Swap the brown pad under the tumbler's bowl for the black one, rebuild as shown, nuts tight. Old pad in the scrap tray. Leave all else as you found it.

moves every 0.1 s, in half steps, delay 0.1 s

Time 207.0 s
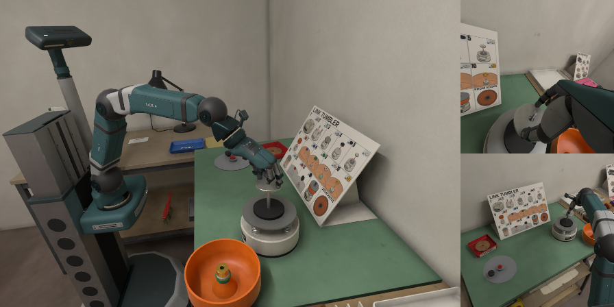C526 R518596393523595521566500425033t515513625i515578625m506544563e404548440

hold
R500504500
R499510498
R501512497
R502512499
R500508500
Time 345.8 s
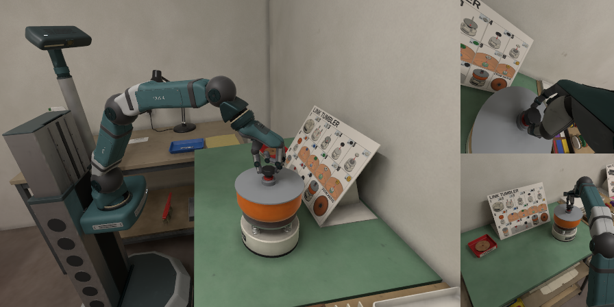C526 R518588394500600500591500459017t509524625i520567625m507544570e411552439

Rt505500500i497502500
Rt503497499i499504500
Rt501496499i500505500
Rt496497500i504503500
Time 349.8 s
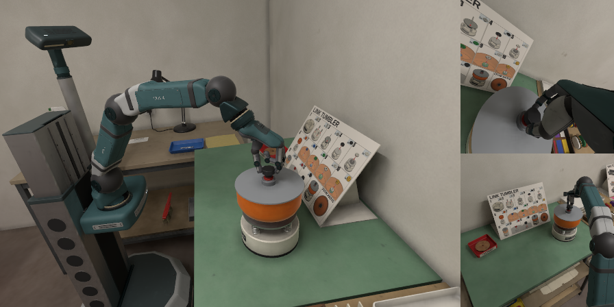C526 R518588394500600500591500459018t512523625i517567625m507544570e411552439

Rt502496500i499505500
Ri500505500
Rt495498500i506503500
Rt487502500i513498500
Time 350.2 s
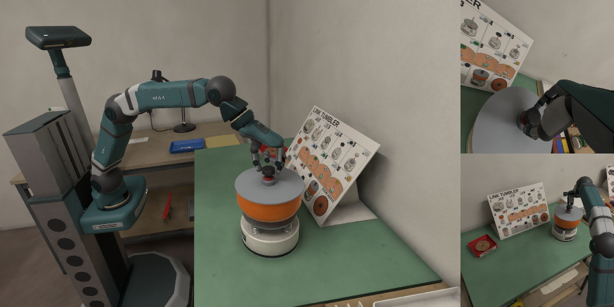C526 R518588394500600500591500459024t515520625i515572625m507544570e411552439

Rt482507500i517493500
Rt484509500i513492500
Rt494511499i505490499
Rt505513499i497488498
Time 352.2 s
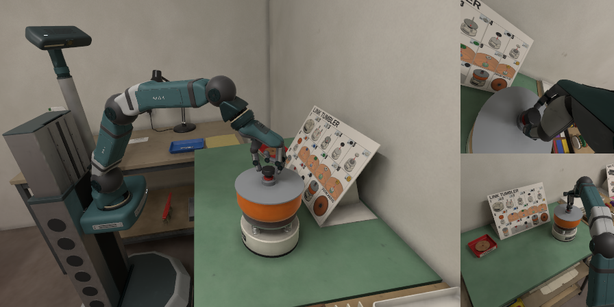C526 R518588394500600500591500459024t513519624i517572625m507544570e411552439

Rt483509500i516492500
Rt490510500i509491500
Rt501512500i500489499
Rt509515499i493486497
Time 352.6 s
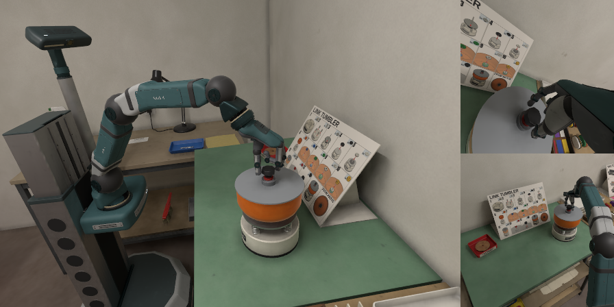C526 R518588394500600500591500459012t496527625i534564626m507544570e411552439

Rt511514499i491486496
Rt512508500i493490497
Rt513508499i493491496
Rt514508499i493491496
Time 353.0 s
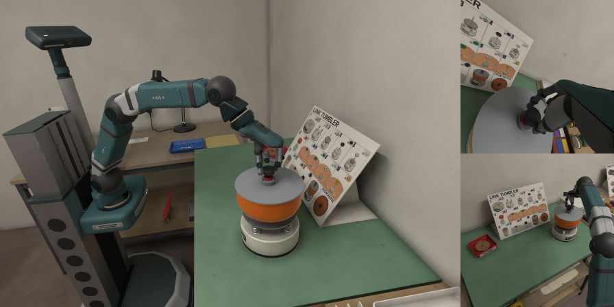C526 R518588394500600500591500459008t499530625i531560626m507544570e411552439

Rt514509498i492491496
Rt514510497i491490496
Rt515512497i492490496
Rt514513496i493488495
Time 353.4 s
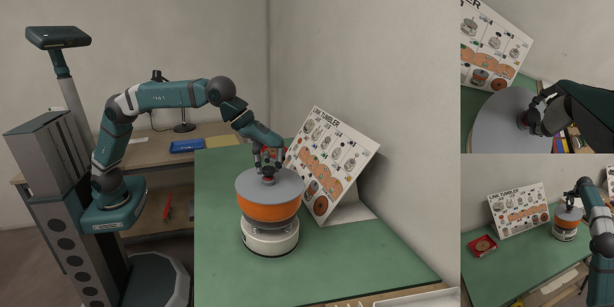C526 R518588394500600500591500459015t505525625i524565626m507544570e411552439

Rt512515496i494487496
Rt511515496i496487496
Rt504499500i497503500
Rt502496500i500505500
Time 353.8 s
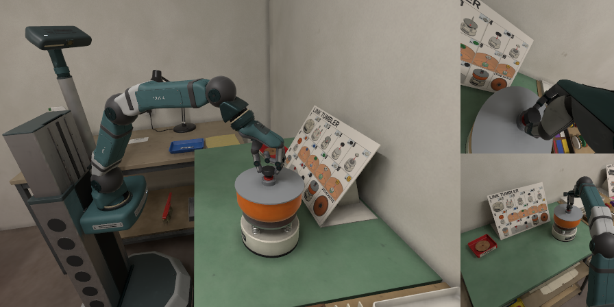C526 R518588394500600500591500459018t514523625i515567625m507544570e411552439

Rt499496500i502505500
Rt492498500i507502500
Rt485503500i513497500
Rt482508499i516492500
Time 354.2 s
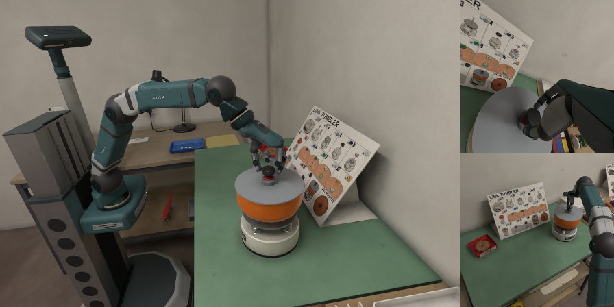C526 R518588394500600500591500459024t510519625i520572626m507544570e411552439

Rt487510499i512491499
Rt497511500i504490499
Rt507513500i496488498
Rt511514499i492486497
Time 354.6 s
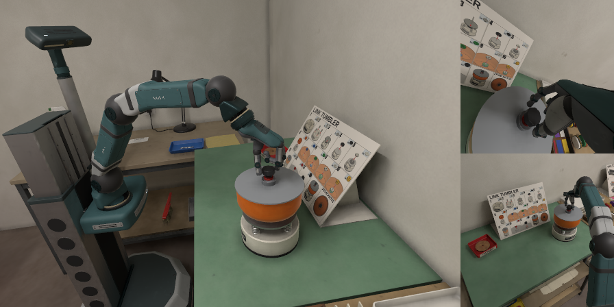C526 R518588394500600500591500459008t496530624i533561625m507544570e411552439

Rt513509500i493490497
Ri493490497
Rt513508499i492491496
Rt514509498i492491496
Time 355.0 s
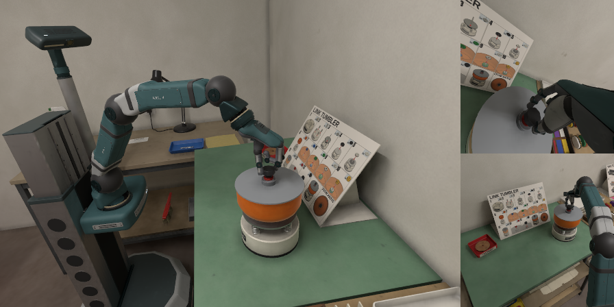C526 R518588394500600500591500459008t499530625i531561626m507544570e411552439

Rt515510497i492491495
Rt515511497i492490496
Rt514512497i492489496
Rt513514496i493488496
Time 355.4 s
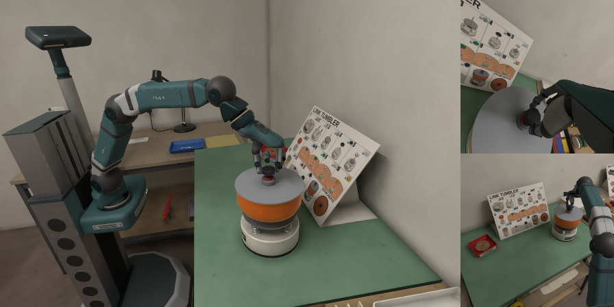C526 R518588394500600500591500459016t507525625i523566625m507544570e411552439

Rt512515496
Rt505500499i497502500
Rt503497499i499504500
Rt501496500i500505500
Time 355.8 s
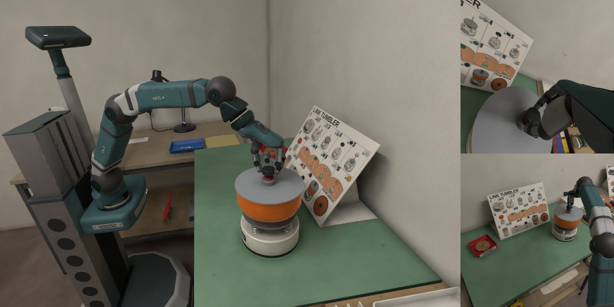C526 R518588394500600500591500459020t514522624i515569625m507544570e411552439

Rt496497500i505503500
Rt488501500i511499500
Rt482506500i516494500
Rt483509500i514492500
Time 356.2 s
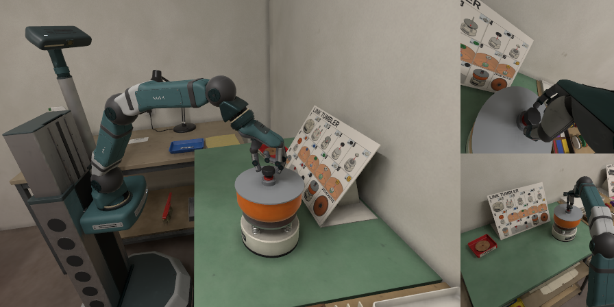C526 R518588394500600500591500459023t508520624i523571625m507544570e411552439

Rt492510500i507491500
Rt503513499i498489498
Rt511515499i493486497
Rt513509500i493489497
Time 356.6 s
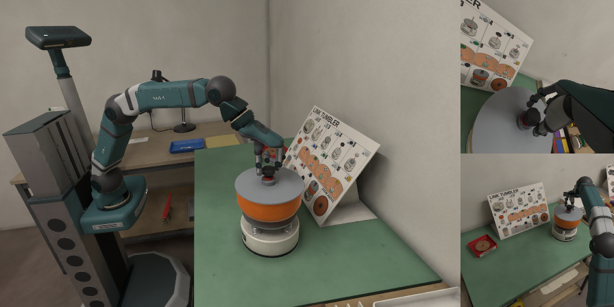C526 R518588394500600500591500459007t497531624i532561625m507544570e411552439

hold
Rt513508499i493490496
Rt513509499i492490496
Rt514509498i492491496
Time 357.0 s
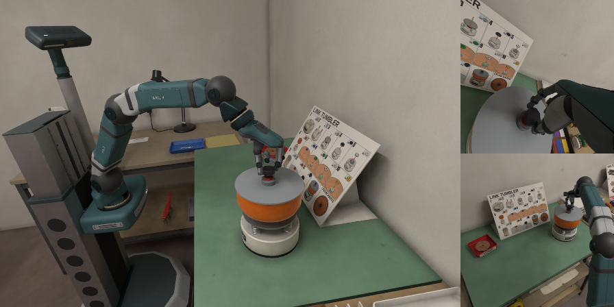C526 R518588394500600500591500459009t500529625i530561625m507544570e411552439

Rt515510497i492490495
Rt515512496i492489495
Rt514513496i492488496
Rt513514496
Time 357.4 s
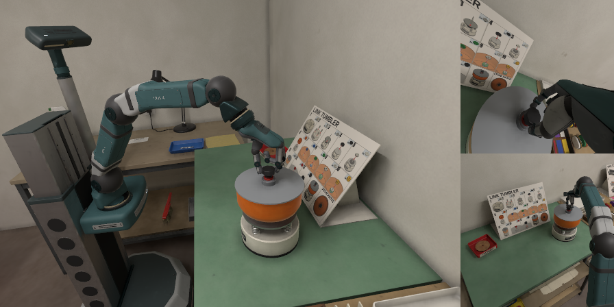C526 R518588394500600500591500459016t508524624i522566625m507544570e411552439

Rt506500500i495501500
Rt504498500i498503500
Rt502496500i499505500
Rt499497500i502504500
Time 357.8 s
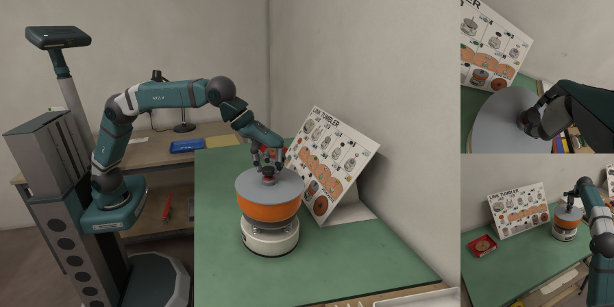C526 R518588394500600500591500459021t514521624i515570626m507544570e411552439

Rt491499500i509501500
Rt484504500i515496500
Rt483508500i517492500
Rt488510500i510491500
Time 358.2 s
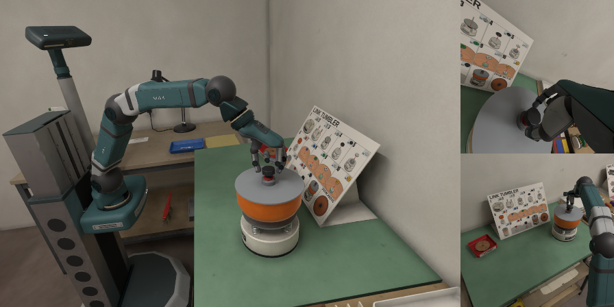C526 R518588394500600500591500459022t503521625i527570626m507544570e411552439

Rt499511500i502489499
Rt508514499i494487497
Rt512515499i492486496
Rt513508500i493490497
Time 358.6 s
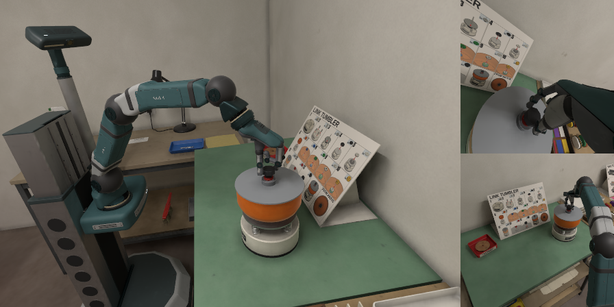C526 R518588394500600500591500459006t498531625i532560625m507544570e411552439

Rt513508499i493490496
Rt513508499i492491496
Rt514509498i492491496
Rt514510498i491491496
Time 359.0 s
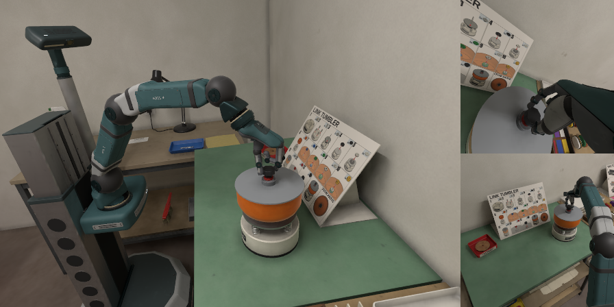C526 R518588394500600500591500459010t501528625i529562625m507544570e411552439

Rt515511497i492490496
Rt514513496i492489496
Rt513514496i494488496
Rt511515496i496487496
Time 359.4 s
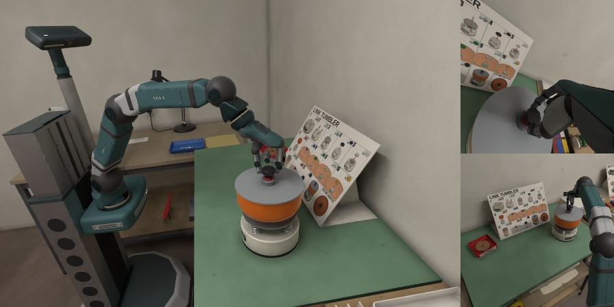C526 R518588394500600500591500459017t509524625i519567626m507544570e411552439

Rt504499500i497502500
Rt502496500i499505500
Ri501505500
Rt495498500i506503500
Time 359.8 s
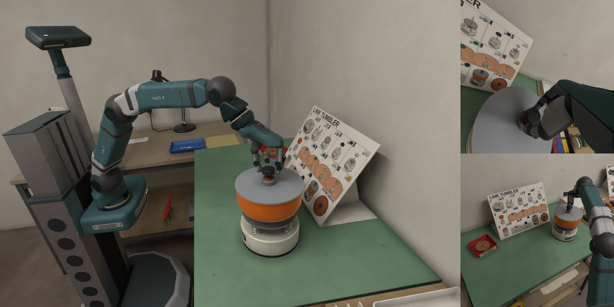C526 R518588394500600500591500459022t514521625i515570625m507544570e411552439

Rt487502500i513498500
Rt482507500i517493500
Rt485509499i514492500
Rt494511499i505491499
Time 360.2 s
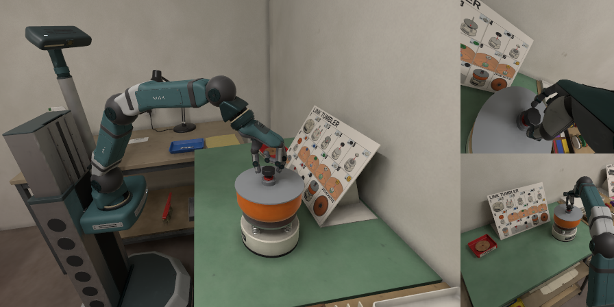C526 R518588394500600500591500459019t500523625i531568626m507544570e411552439

Rt505513499i497488498
Rt511514499i492485496
Rt513509500i493489497
Ri493490497
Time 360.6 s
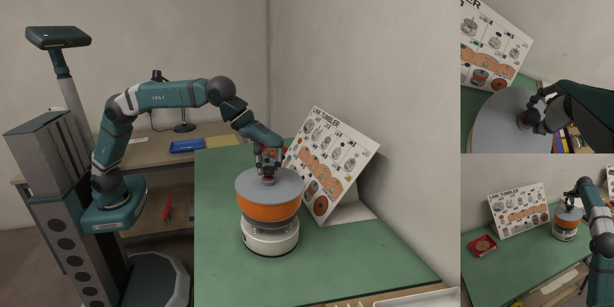C526 R518588394500600500591500459006t498531624i532560625m507544570e411552439

Rt512508499i492491496
Rt513508498i492491496
Rt514509498i491491496
Rt515510497i492490496
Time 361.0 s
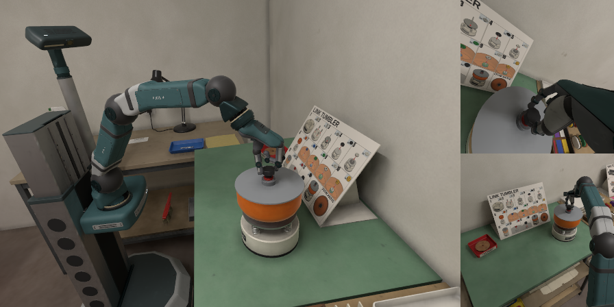C526 R518588394500600500591500459011t501528624i528563625m507544570e411552439

Rt515512497i492489496
Rt514513496i494488496
Rt512515496i495487496
Rt505500500i496501500
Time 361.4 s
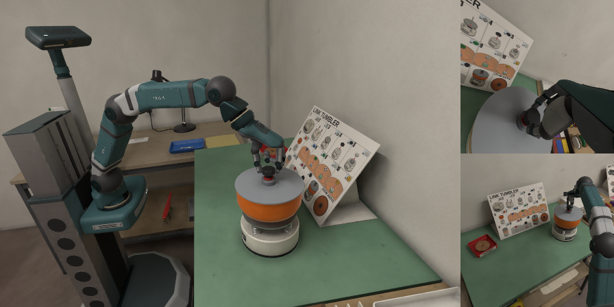C526 R518588394500600500591500459018t511523624i518567625m507544570e411552439

Rt503497500i498504500
Rt501496500i499505500
Rt497497500i503503500
Rt490500500i510500500
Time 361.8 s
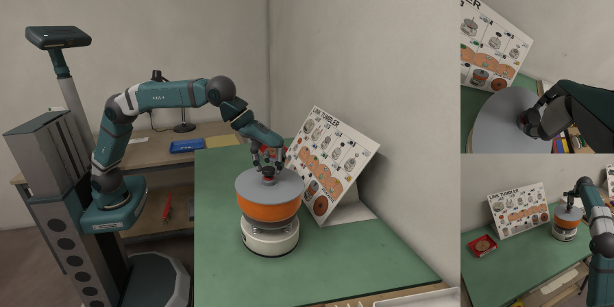C526 R518588394500600500591500459023t515520624i515571625m507544570e411552439

Rt484505500i516495500
Rt483509500i516492500
Rt490510499i509491499
Rt501512499i500489498
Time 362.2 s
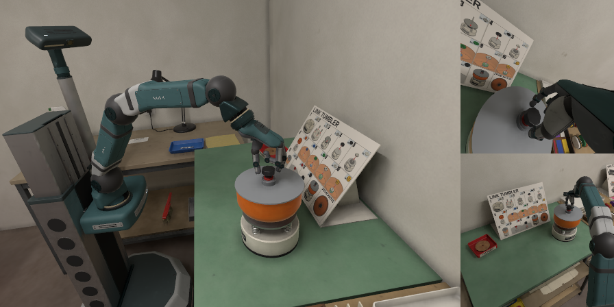C526 R518588394500600500591500459016t497524625i533566626m507544570e411552439

Rt509514499i493486497
Rt511514499i491486496
Rt512508500i493490497
Rt513508500i493491497
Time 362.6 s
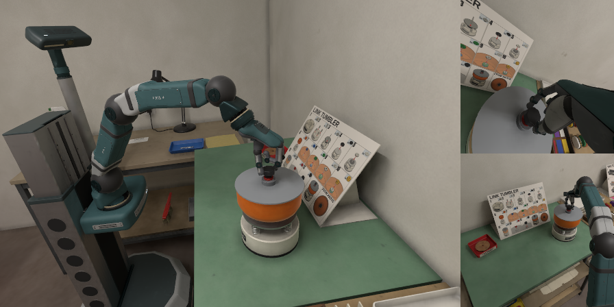C526 R518588394500600500591500459006t498531624i531560625m507544570e411552439

Rt514508499i493491496
Rt514509498i492491496
Rt515510497i492490495
Rt515511497i492490496
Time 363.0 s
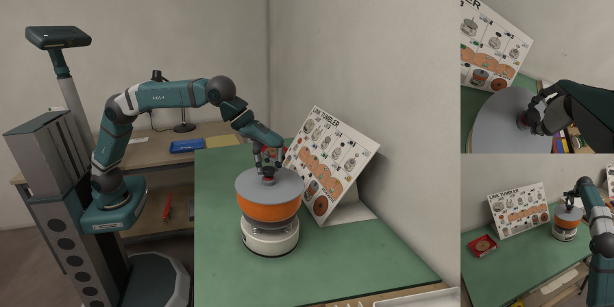C526 R518588394500600500591500459012t502527624i527564625m507544570e411552439

Rt514513497i492489496
Rt513514496
Ri496487496
Rt505511497i499490497
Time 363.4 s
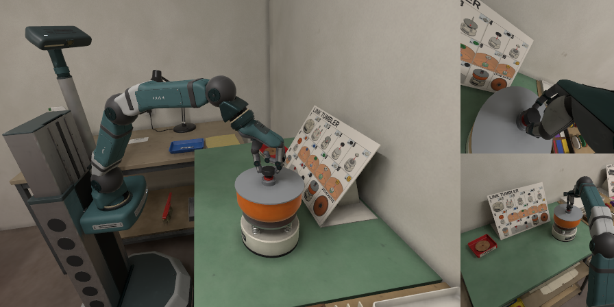C526 R518588394500600500591500459018t512523625i517567625m507544570e411552439

Rt502502499i499499499
Rt501496500i500505500
hold
hold
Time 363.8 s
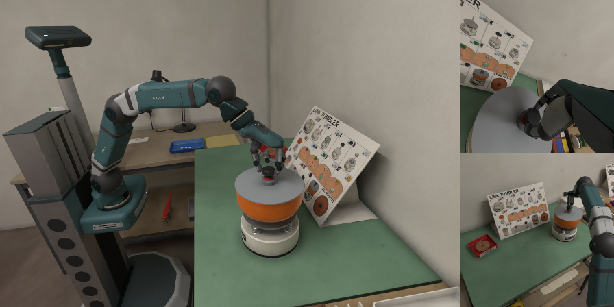C526 R518588394500600500591500459022t514521624i515570625m507544570e411552439

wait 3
Ri500501500m500500502
Ri500502500m499499504
hold
Rt500506500i500496500
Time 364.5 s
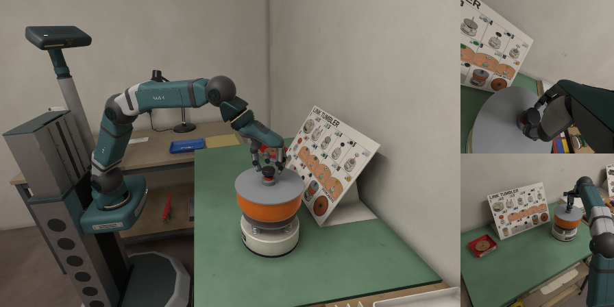C526 R518588394500600500591500459025t515519624i515574625m506543573e411552439

Ri500496500m500500501
Ri500496500
Rt500499500i500496500
hold
Rt500501500i499500500
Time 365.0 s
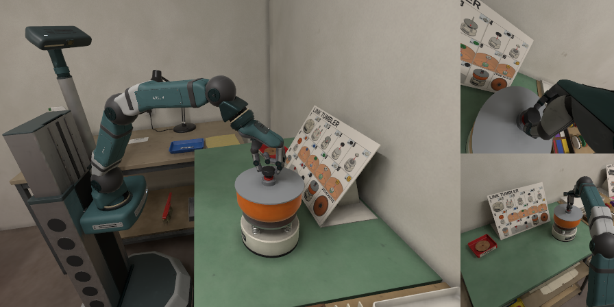C526 R518588394500600500591500459020t515522625i515570625m506543574e411552439

Rt501507499i500497499
Rt501512498i501491498m500500497
Rt501515497i502488497
Rm500500497
Rt501514497i501488497m500500497
Rm500500497
Rm500500497
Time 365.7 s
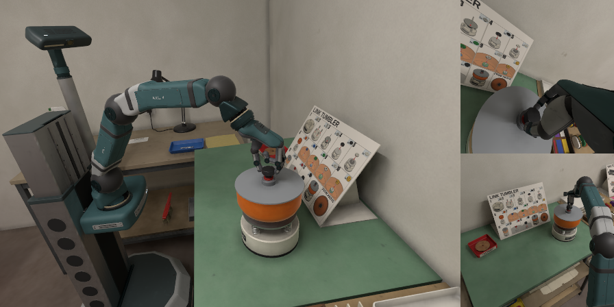C526 R518588394500600500591500459017t515524624i515568625m506543570e411552439

Rm500500497
hold
Rm500500497
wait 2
Rm500501498
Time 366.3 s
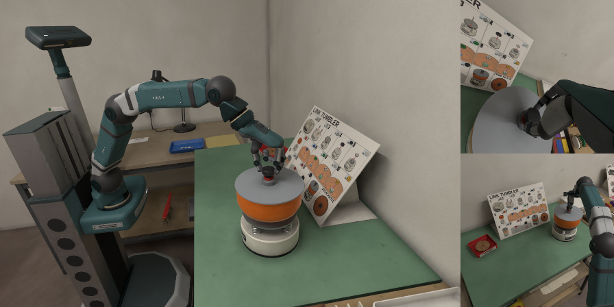C526 R518588394500600500591500459018t515524624i515568625m506544564e411552439

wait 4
Rt500508498i501492498m500500501
Rt500497500i500503500m500500502
Rt499495500i502505500m500500503
Rt492497500i507503500m500500503
Rt485502500i514498500m500500503
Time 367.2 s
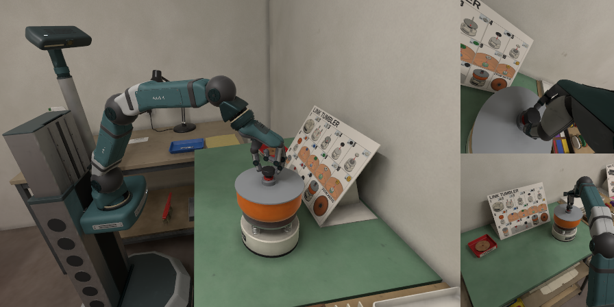C526 R518588394500600500591500459024t513520625i517572625m506544566e411552439

Rt482507500i517493500
Rt487510500i512491500
Rt497511500i504490499m500500501
Rt506514500i495488498
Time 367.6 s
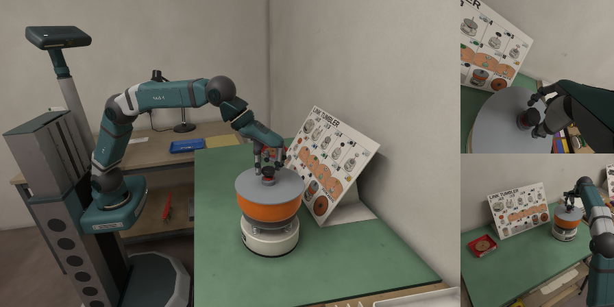C526 R518588394500600500591500459011t496528625i534563625m506544568e411552439

Rt512515499i492486496m500500501
Rt513509500i493490497m500500501
hold
Rt513508499i492491496m500500501
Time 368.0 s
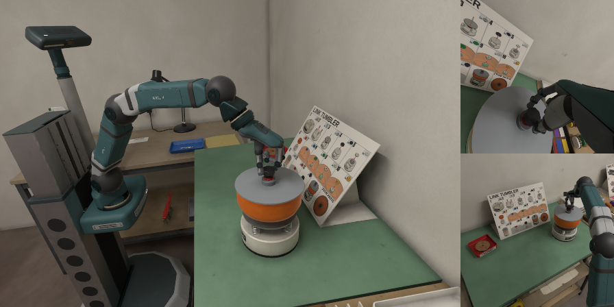C526 R518588394500600500591500459008t499530625i531561625m506544569e411552439

Rt514509498i492491496
Rt514510498i491491496
Rt515511497i492490496
Rt515513497i493489496
